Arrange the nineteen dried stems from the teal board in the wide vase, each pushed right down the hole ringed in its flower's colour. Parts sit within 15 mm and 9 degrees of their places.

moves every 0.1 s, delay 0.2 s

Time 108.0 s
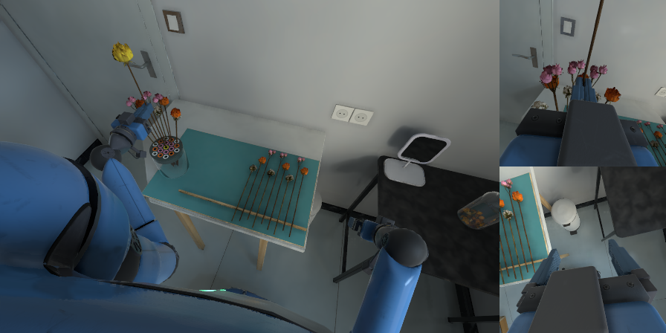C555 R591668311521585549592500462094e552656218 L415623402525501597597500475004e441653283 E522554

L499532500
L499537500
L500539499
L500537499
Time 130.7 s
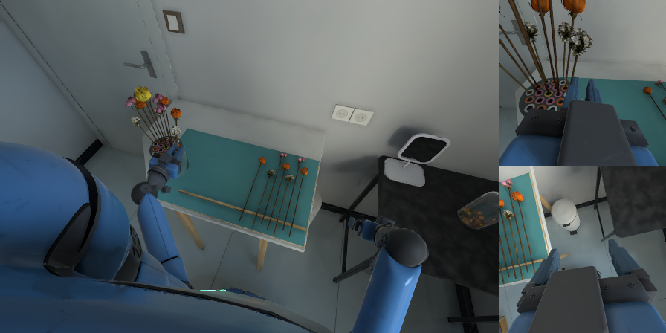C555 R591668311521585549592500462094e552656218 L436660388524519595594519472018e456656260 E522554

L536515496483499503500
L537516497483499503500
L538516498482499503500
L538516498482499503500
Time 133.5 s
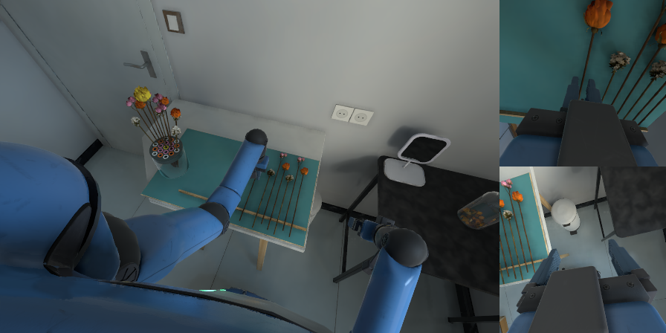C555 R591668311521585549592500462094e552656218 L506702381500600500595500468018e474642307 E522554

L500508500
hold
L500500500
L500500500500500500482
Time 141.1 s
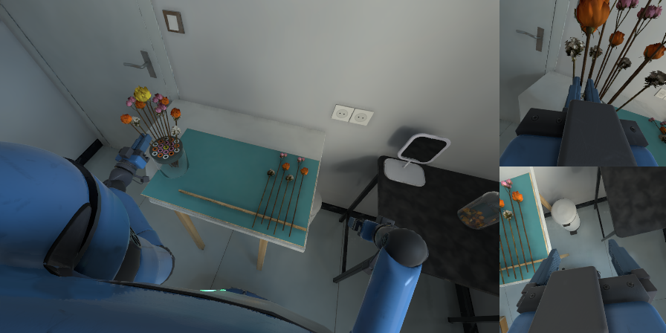C555 R591668311521585549592500462094e552656218 L402655398525492596595485474013e439653281 E522554

L524508480488502505500
L538510484484502506500
L548512488483502506500
L553513490484502506500
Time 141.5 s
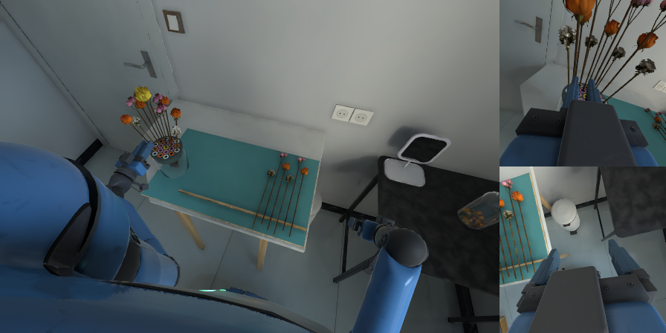C555 R592668311521585549592500462094e552656218 L406658390527503596595485474017e444655274 E522554

L553513492484502506500
L552514493484502507500
L552514493484502507500
L552513493483502506500
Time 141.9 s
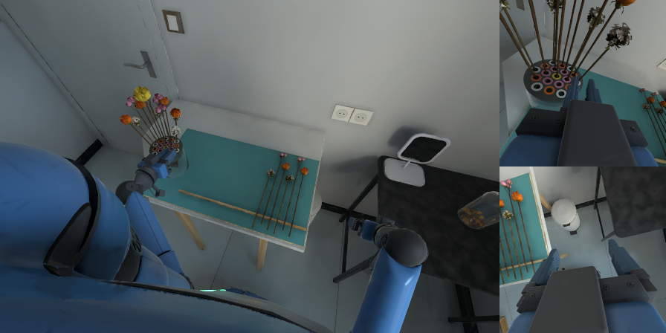C555 R591668311521585549592500462094e552656218 L428664386527530591596488475017e454656264 E522554

L552514493483503506500
L552514494483503506500
L552514495483502506500
L552515495483502506500
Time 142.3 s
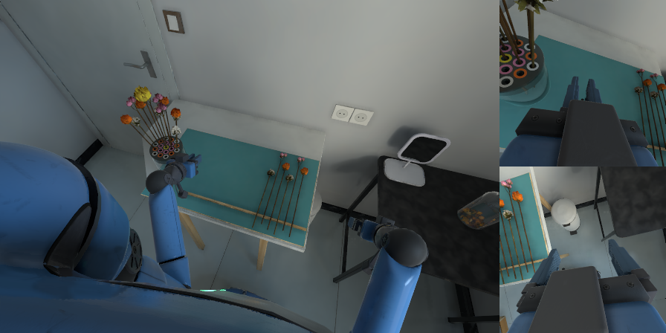C555 R591668311521585549592500462094e552656218 L452670382525555580596492475017e455656260 E522554

L552515494483502506500
L551514494482502506500
L551514495482503506500
L552515495482503507500
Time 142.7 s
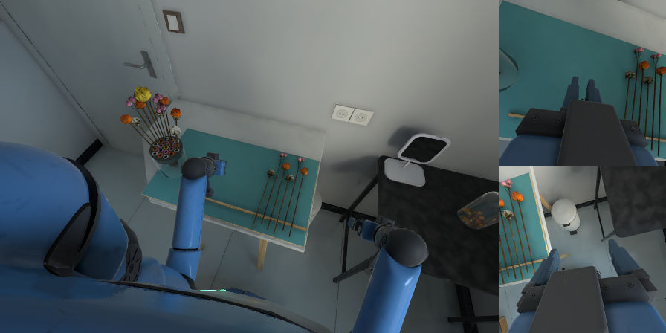C555 R591668311521585549592500462094e552656218 L476677380521576562597495474017e455656267 E522554

L551515495482502507500
L551515495482502506500
L550515496482503506500
L548516496483503506500
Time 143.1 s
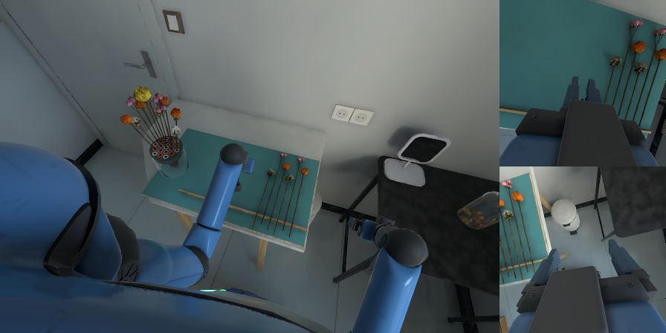C555 R591668311521585549592500462094e552656218 L499683377513591539596498472017e462653284 E522554

L545517496483502506500
L534517496485502505500
L522516497488501504500
L511516497492501502500
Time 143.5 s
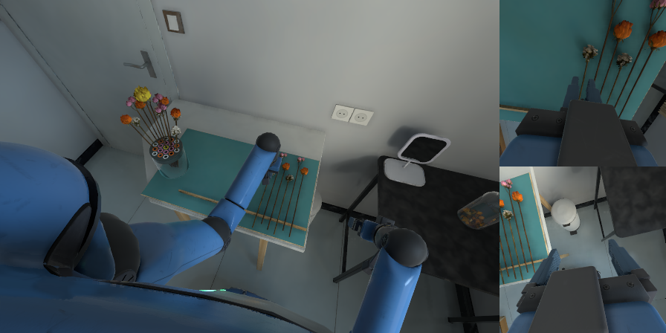C555 R591668311521585549592500462094e552656218 L520691375504599512595500470017e477645301 E522554

L503514499
L499509500
hold
hold
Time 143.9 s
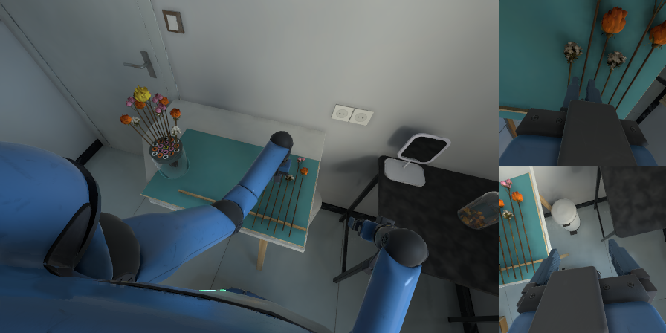C555 R591668311521585549592500462094e552656217 L526698374500600500595500468017e483639307 E522554

hold
L501508500
L500516499
L500517499
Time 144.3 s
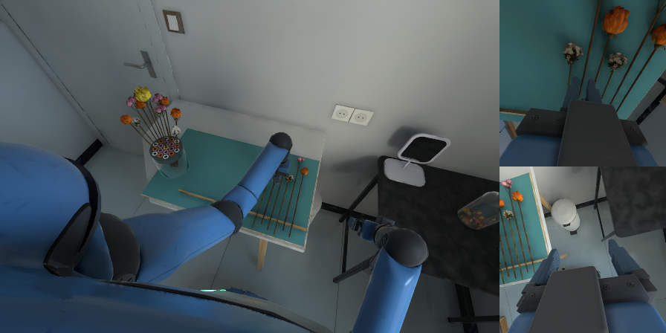C555 R591668311521585549592500462094e552656218 L526699375500600500595500468017e483639307 E522554

L500514500
L500508500
hold
hold
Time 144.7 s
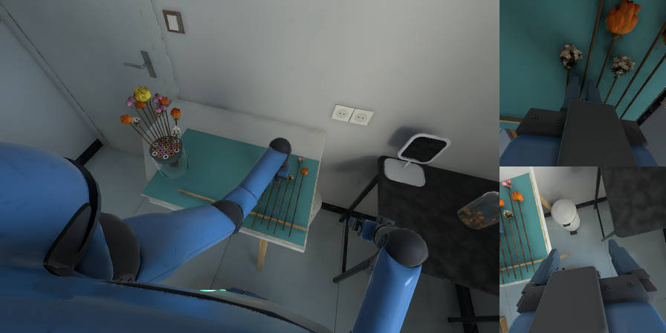C555 R591668311521585549592500462094e552656218 L526706374500600500595500468017e483639308 E522554

L500499500501500500482
hold
hold
L500500500
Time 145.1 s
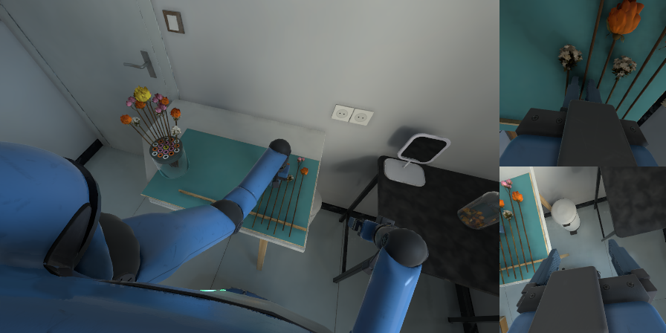C555 R591668311521585549592500462094e552656218 L526707374500600501595500468017e483639307 E522554

hold
hold
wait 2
L500490500
L498479501502500499500
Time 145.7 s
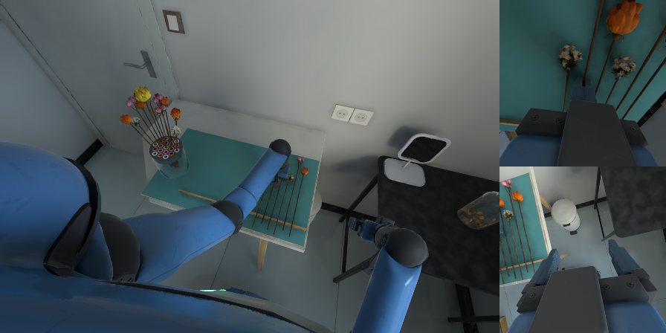C555 R591668311521585549592500462094e552656218 L526707374500600501595500468004e483639307 E522554

L490468502508499497500
L480462502512499496500
L471461502515499496500
L465462502516499495500
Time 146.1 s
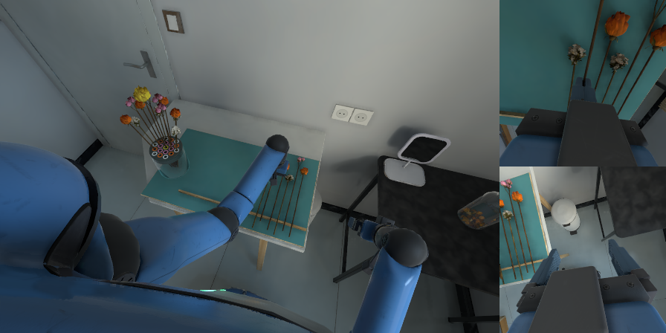C555 R591668311520585549592500462094e551656217 L523696375503600509595500469004e480642303 E522554

L461464502516499495500
L459465502515499496500
L458466502515499496500
L458466502516499495500
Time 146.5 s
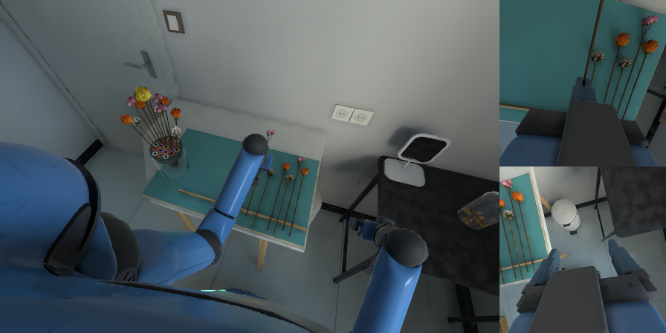C555 R591668311520585549592500462094e552656218 L508679376511594533595500470004e469650291 E522554

L458466502516499495500
L457467501515499496500
L456467501515499496500
L457467502515498495500
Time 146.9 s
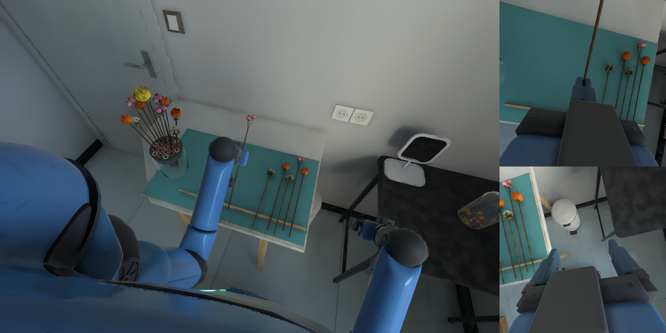C555 R591668311520585549592500462094e552656218 L489664377517583554596499471004e460654280 E522554

L457467502515498495500
L457468503516499496500
L456468503516499496500
L455468503515499495500
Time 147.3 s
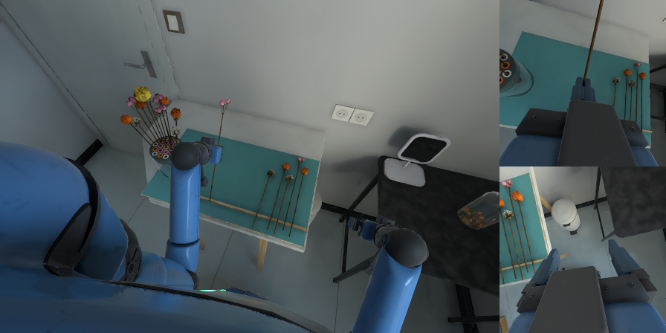C555 R591668311520585549592500462094e552656218 L470649378522567571596498472004e455656271 E522554

L455469504515499495500
L455471506515498495500
L454472507515498495500
L453473508515499495500
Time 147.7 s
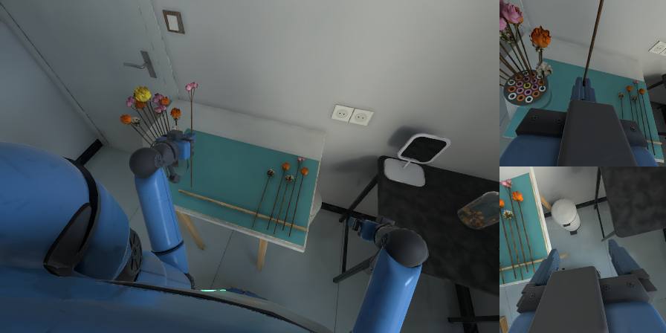C555 R591668311520585549592500462094e552656218 L450635379525546585596498473004e453656268 E522554

L452475510516499495500
L452478512516498495500
L452482514516498495500
L453486516516499495500
